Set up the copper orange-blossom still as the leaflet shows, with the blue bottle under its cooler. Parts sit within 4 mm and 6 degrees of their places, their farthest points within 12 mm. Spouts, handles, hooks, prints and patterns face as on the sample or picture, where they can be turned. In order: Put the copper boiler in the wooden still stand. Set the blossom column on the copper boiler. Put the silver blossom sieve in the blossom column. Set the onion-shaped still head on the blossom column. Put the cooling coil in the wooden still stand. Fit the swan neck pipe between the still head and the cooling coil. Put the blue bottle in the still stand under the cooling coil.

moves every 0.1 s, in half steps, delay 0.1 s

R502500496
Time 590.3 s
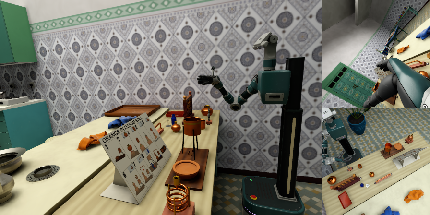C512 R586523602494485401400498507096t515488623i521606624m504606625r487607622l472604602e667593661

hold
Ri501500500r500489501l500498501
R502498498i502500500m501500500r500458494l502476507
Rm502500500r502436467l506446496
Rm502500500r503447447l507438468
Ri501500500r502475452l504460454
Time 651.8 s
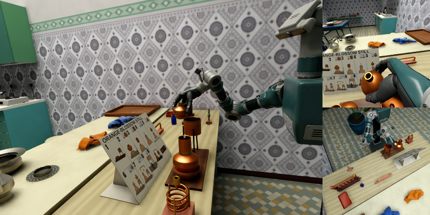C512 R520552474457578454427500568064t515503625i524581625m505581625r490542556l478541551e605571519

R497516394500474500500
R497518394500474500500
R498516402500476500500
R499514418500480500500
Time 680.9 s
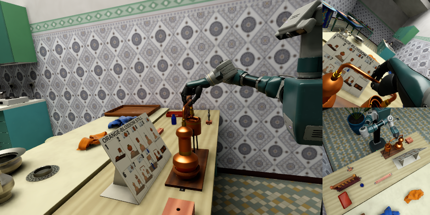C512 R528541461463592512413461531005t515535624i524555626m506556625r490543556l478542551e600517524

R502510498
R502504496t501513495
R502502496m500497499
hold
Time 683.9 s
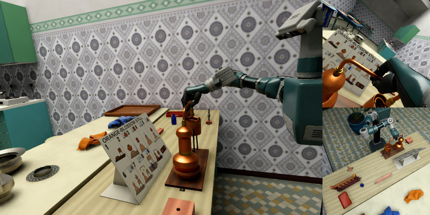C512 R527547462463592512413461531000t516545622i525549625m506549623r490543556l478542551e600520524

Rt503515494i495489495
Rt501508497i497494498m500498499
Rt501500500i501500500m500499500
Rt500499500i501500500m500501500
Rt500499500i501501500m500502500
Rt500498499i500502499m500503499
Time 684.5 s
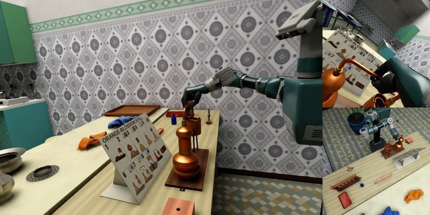C512 R527547462463592512413461531000t516543623i525551626m506550623r490543556l478542551e600520524

Rt500496500i501507501m500505500r500499501l500499501
Rt499488501i500512500m500511502r500499502
Rt499485502i500513500m500514502r500498506l501498505
Ri499511499m500512502r500499504l501499503
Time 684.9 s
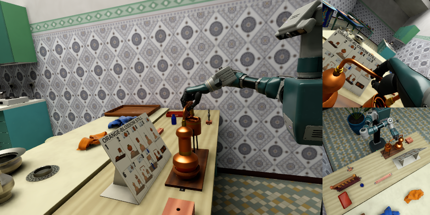C512 R527547462463592512413461531008t516536623i525560626m506558624r490542557l478541552e600520524

Rt500493501i499506500r500497504l501499506
Ri499503500r500499505l500499504
Rt500498500l500499504
Rm500501500l500500502
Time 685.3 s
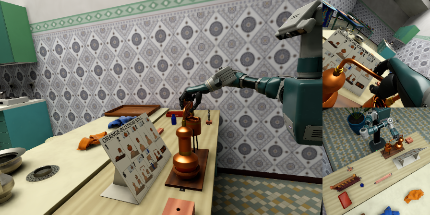C512 R527547462463592512413461531026t515526624i524568625m506567625r490540562l479540557e600520524

Rr500500502
Rr500500501
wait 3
R502494496e502494500
R506486495e504488500
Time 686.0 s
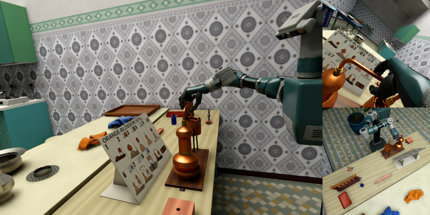C512 R527547462463592512413461531028t515525624i524568625m506568625r490540566l478539559e600520524

R510478495e506484499
R512472495
R513466493
R513466493
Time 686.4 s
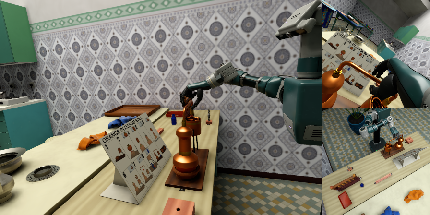C512 R529542461463592512413461531028t515525624i524568625m506568625r490540566l478539559e600517524

R509474493
R506486495
hold
hold
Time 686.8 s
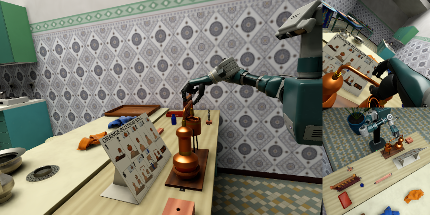C512 R530538461463592512413461531028t515525624i524568625m506568625r490540566l478539559e601515523

hold
R500500498t500504500i500495500m500495500
R500500496
R498500496t500504500i500495500
R497500494t500504500i500495500m500495500
Ri500495500m500495500
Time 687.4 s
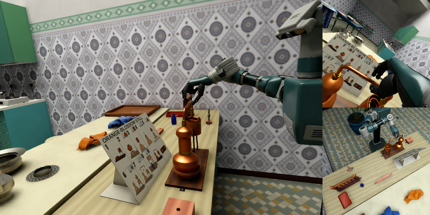C512 R530538461463592512413461531020t515529624i524563625m506564625r490540566l478539559e601515523

R500500496t500503500i500495500
R500502496t500503500i500495500m500495500
R500504496t500504500i500495500m500495500
R502506496t500504500i500495500m500495500
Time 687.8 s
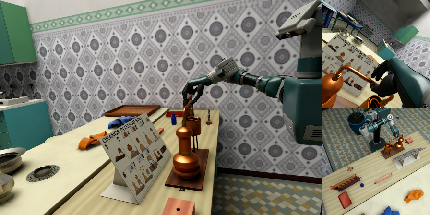C512 R529538460463592512413461531011t515532624i524558626m506559625r490540566l478539559e600515523

R502508496t500504500i500494500m500495500
R502510498t500504500m500495500
R500510498i499497499m500498499
R502512498t500506498i498496498m500497498r500501499l501500499
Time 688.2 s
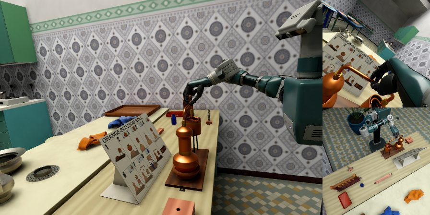C512 R529539460463592512413461531002t516537624i525553626m506553626r490540566l478539559e600516523

R502516498r500500498l501500498
R502518498r500500497
R502520498t500503499i499495498m499495498r500500497l500500498
R500500498500500498500
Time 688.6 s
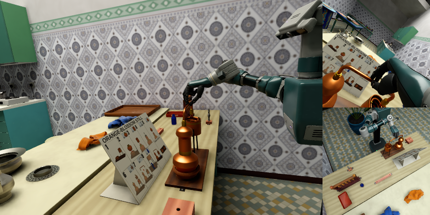C512 R529540460462592512414460532001t515539623i524554626m507555625r490540564l479539558e600516523

Rt500504499m499495498
hold
Rl500500499
R504502496
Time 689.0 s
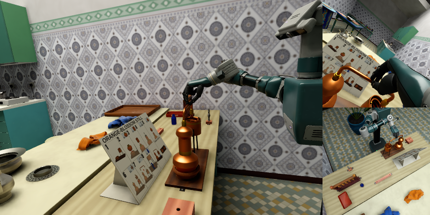C512 R529539460462592512414460532000t515540623i524551625m506553625r490540562l479540557e600516523

hold
R502500496t500502499i499498499m500498499r500501500
R504490496500500498500t500492501i501508502m501507501r500500501l500500501
R504476500500502498500t500478502i503523502m501520501r500500502l500500502
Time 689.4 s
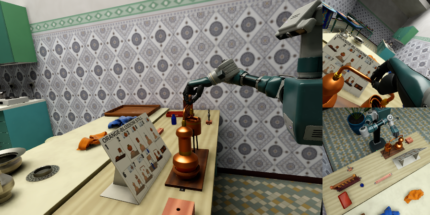C512 R529539460462592512414461532000t515540623i524551625m506553625r490540562l479540556e600516523

R501464510500504498500t500471501i501526501m500524500r500499503l501499503
R499462528500510496500i500524499m500519500r500500502
R496464557497518494500i498514499m500514500r500500502l500500502
R494468579495524492500i499507499m500508500
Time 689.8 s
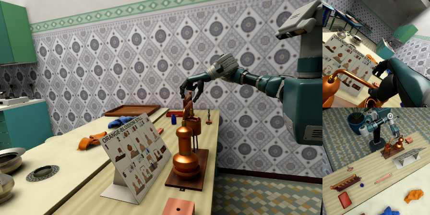C512 R529533463465593513414463535046t515515625i525576626m506575625r490540565l479539558e601513523

R494474593495528490500e538494520
R492486599495532490500e536496518
R490500600495532490500
R490512600495530490500
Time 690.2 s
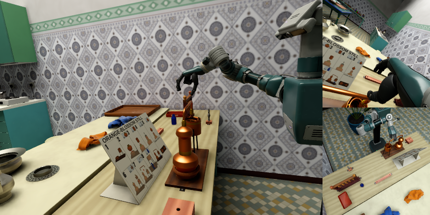C512 R528528486475596515422471556057t515511624i524583625m506583625r490540566l478539560e609513528

R492526599495530490500
R494536595495530490500
R494540593495530490500
R494544591497528490500e513516509
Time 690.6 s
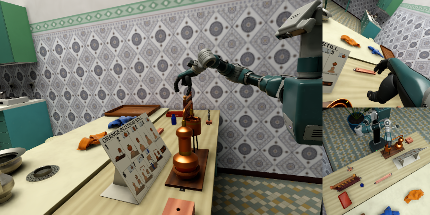C512 R527535507486598515434480572057t515511624i524583625m506583625r490540566l478539560e613517531

R494544593497528490500
R494542593495528492500
R492544593495530492500
R494544591495528490500
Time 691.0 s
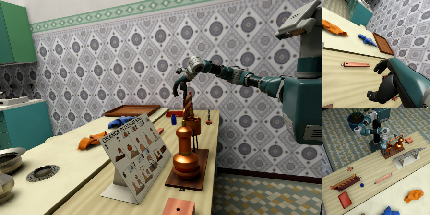C512 R526543525495599513447486584057t515511624i524583625m506583625r490540566l478539560e615520532

R493542587497526490500
R494536579497524492500e485508496
R496528561497520494500e489502495
R498516538500514498500
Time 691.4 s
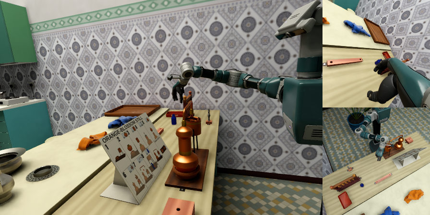C512 R524553546505599509466493594057t515511624i524583625m506583625r490540566l478539560e612523531

R500506516
hold
R502498496500500500500
hold
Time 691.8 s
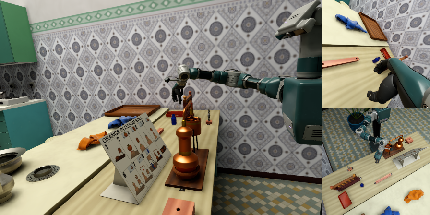C512 R524555550506599509470494595057t515511624i524583625m506583625r490540566l478539560e611523531

B500499500
B502495500
B505487500
B508478500
B511469500
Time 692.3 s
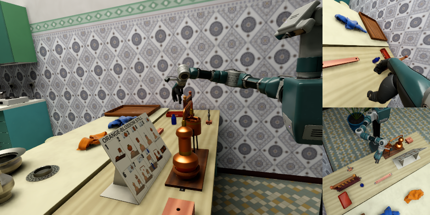C512 R524555552506599509470493595057t515511624i524583625m506583625r490540566l478539560e611523536

R502500502 B514462500
B516457501
B517454501
B517452500
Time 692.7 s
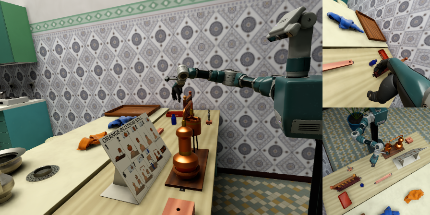C512 R525555571506599508470494595057t515511624i524583625m506583625r490540566l478539560e612523554

B518451500
B518451500
B517453501
B516456500
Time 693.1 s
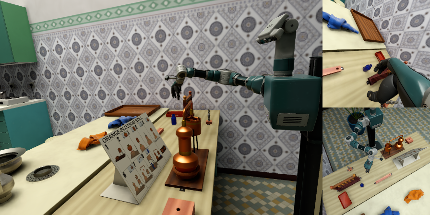C512 R525555590506599508470494595057t515511624i524583625m506583625r490540566l478539560e612523571

B514461500
B512467500
B509474501
B506482500
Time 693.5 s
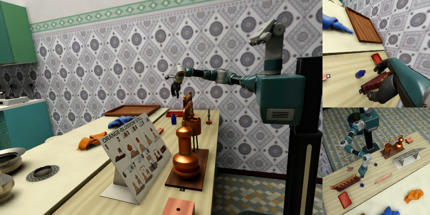C512 R526555608506599508470494595057t515511624i524583625m506583625r490540566l478539560e613523589

B503491500
hold
hold
hold
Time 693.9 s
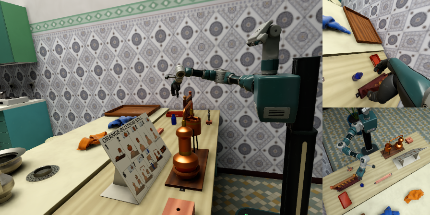C512 R526555613506599508470494595057t515511624i524583625m506583625r490540566l478539560e613523595

hold
hold
hold
hold
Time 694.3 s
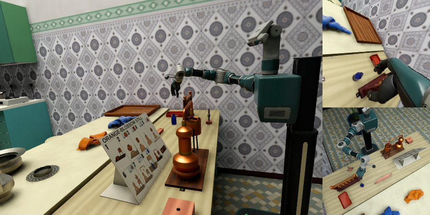C512 R526555613506599508470494595057t515511624i524583625m506583625r490540566l478539560e613523594

hold
R499514510500504498500
R499532526498508498500
R494554543498512496500
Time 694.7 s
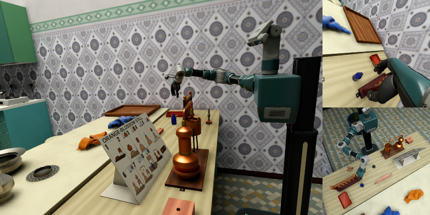C512 R526556614507599508471494595057t515511624i524583625m506583625r490540566l478539560e612523594

R493566553498516496500
R494576555497518494500
R493580551498518496500
R495582545498514496500
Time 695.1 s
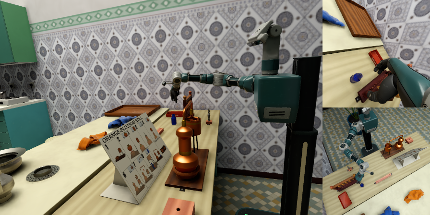C512 R525570625511599505481497598057t515511624i524583625m506583625r490540566l478539560e608529593

R496578539500512498500
R499562530500510498500e472520485
R500542518500506498500
R501516508
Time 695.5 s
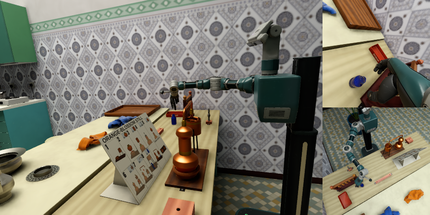C512 R524588634514599502491500600057t515511624i524583625m506583625r490540566l478539560e601536589

hold
hold
hold
hold
R500514496
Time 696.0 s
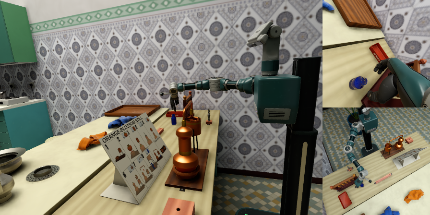C512 R524589635514599502491500600057t515511624i524583625m506583625r490540566l478539560e601536589

R498532496
R496548496
R494554497
R494558497
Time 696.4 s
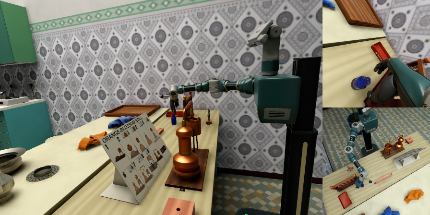C512 R523595635514599502491499600057t515511624i524583625m506583625r490540566l478539560e600539588

R493556495
R496546496
R498532496
R500516498
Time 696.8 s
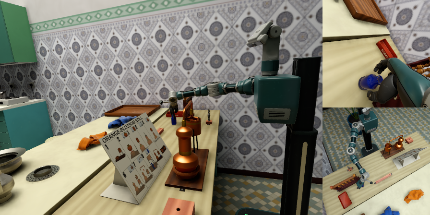C512 R521607635515599502491500600057t515511624i524583625m506583625r490540566l478539560e597545585

hold
R502498496
hold
Rt500504500i500497500m500497500
Rt500506500i500495500m500495500
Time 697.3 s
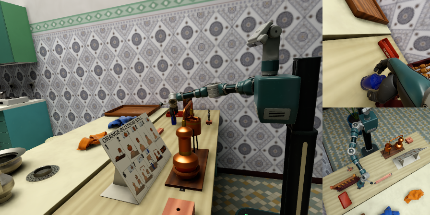C512 R521609635514599502491499600057t515511624i524583625m506583625r490540566l478539560e596546585

Ri500495500m500495500
Rt500505500i500495500m500495500
Rt500504500i500495500m500495500
Ri500495500m500495500
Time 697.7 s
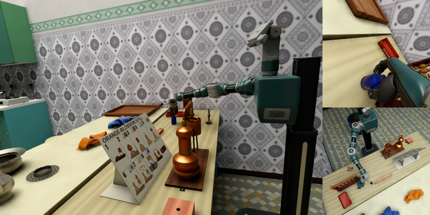C512 R521609635514599502491499600047t515516624i524577625m506578625r490540566l478539560e596546585

Rt500503500i500495500m500495500
Rt500504500i500495500m500495500
Rt500501500i499500500m500499500
Rt501508499i499498500m500497499r500500499l501500499
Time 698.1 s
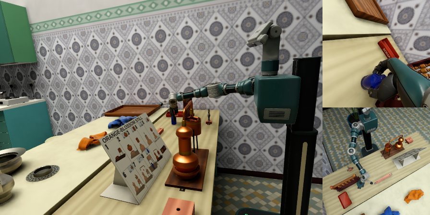C512 R521609635514599502491499600040t515518624i524572625m506573626r490540566l478539560e596546585

Rt501516497i499494499m500494498r500500497l501500497
Rt502521496i499491498m500491497
R502494498t501519496i499491498r500500497
R502476498t501520496i499489498m500489497r500500497l501500498
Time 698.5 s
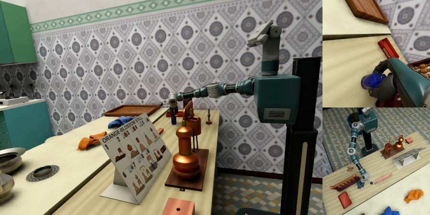C512 R521609635514599502491499600037t515520624i524572625m506573625r491540563l479539557e596546585

R504452498l501500498
R504424496r500500497l500500498
R504402498500502500500r500500497l500500498e498454504
R502392496e496450500
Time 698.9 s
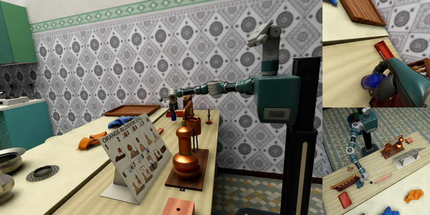C512 R521598635514599502491499600037t515520624i524572626m506572625r491540560l479539555e598542586

R500392496r499501497l500501498e496450498
R502396496e493454495
R502400498e491456491
R502420498t502521495r500501499l500501499
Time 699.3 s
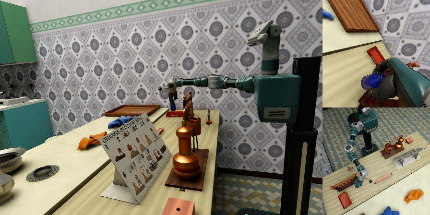C512 R521576635514599502492500600037t515520624i524572626m506572625r490541557l479540552e598531587

R502444496
R504474496
Rr500502499l500501499
hold
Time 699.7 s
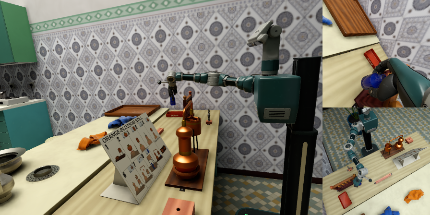C512 R521566635515599501492500600037t515520624i524572626m506572625r490541557l478541552e597526586

R502498498
B500501500
B498504500
B494511500
B488519500
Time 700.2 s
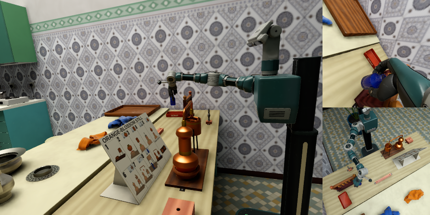C512 R521566634515599501492500600037t515520624i524572626m506572625r490543556l478542551e597526585

B483528500
B479535501
B476541501
B473547501
